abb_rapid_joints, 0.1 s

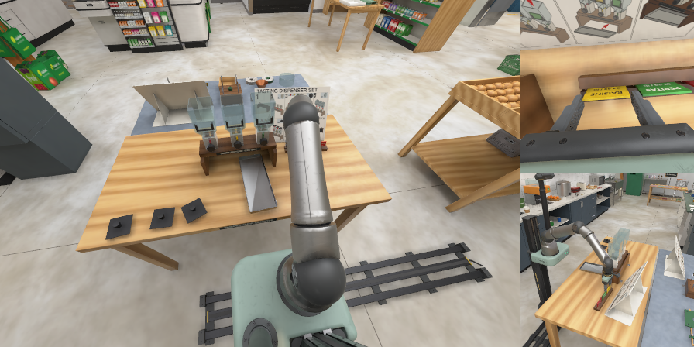R joints 4 60 -20 67 22 54 -22, 690 -165 54, 5 0 -100, -9 -100 0, 70. Torso joints 587. Base. Camera 6 138 740, 59 -10 -80, -16 -99 0
MoveAbsJ [3.9,60.0,-20.0,67.0,22.3,53.6,-22.0], vmax, fine, tool0;
g_MoveTo 69.7;
Set_torso [587.1];
Set_base [0.0,0.0,0.0];

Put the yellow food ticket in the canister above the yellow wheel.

MoveAbsJ [3.9,59.8,-20.0,67.3,22.3,53.5,-22.1], vmax, fine, tool0;
g_MoveTo 29.7;
